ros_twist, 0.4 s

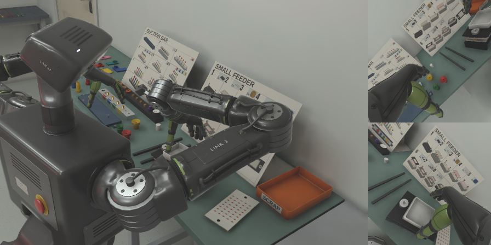R 396 -17 956, 0 0 -100, 100 0 0, 96, tips 15 -11 123, 21 104 125, 4 105 125, -12 105 122, -28 104 103. L 384 332 961, 1 0 -100, -91 42 0, 96, tips 15 12 123, 21 -106 124, 4 -106 125, -13 -107 122, -28 -104 102. Base. Camera -315 -624 1563, 66 56 -50, 67 -74 5

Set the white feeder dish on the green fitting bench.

right_twist: {linear: {x: -0.002, y: 0.005, z: -0.084}, angular: {x: 0.00, y: -0.01, z: -0.01}}
right_gripper: {position: 0.079}
right_thumb: {thumb_x: 0.001, thumb_y: 0.035, thumb_z: 0.005}
right_index: {index_x: 0.000, index_y: -0.018, index_z: 0.003}
right_middle: {middle_x: 0.000, middle_y: -0.007, middle_z: 0.000}
right_ring: {ring_x: 0.000, ring_y: -0.003, ring_z: 0.000}
right_little: {little_x: 0.000, little_y: -0.006, little_z: 0.001}
left_twist: {linear: {x: 0.000, y: 0.000, z: 0.000}, angular: {x: 0.00, y: 0.00, z: 0.00}}
left_gripper: {position: 0.096}
left_thumb: {thumb_x: 0.000, thumb_y: 0.000, thumb_z: 0.000}
left_index: {index_x: 0.000, index_y: 0.000, index_z: 0.000}
left_middle: {middle_x: 0.000, middle_y: 0.000, middle_z: 0.000}
left_ring: {ring_x: 0.000, ring_y: 0.000, ring_z: 0.000}
left_little: {little_x: 0.000, little_y: 0.000, little_z: 0.000}
cmd_vel: {linear: {x: 0.000, y: 0.000}, angular: {z: 0.000}}
